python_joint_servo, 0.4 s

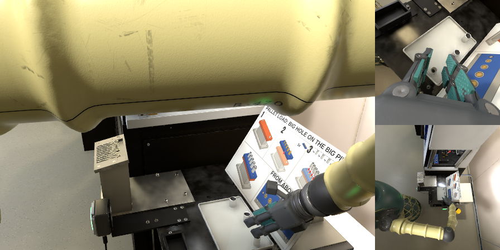R joints 99 35 34 93 -8 -32 66, 706 -143 81, -11 65 -75, 98 18 1, 32. Torso joints 784. Camera 205 -518 630, 53 74 -41, 81 -59 0
arm.servo_j([1.728, 0.611, 0.590, 1.619, -0.140, -0.553, 1.160])
arm.gripper.move(0.032)
torso.move(0.784)

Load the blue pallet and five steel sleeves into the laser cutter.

arm.servo_j([1.692, 0.597, 0.594, 1.591, -0.134, -0.549, 1.146])
arm.gripper.move(0.029)
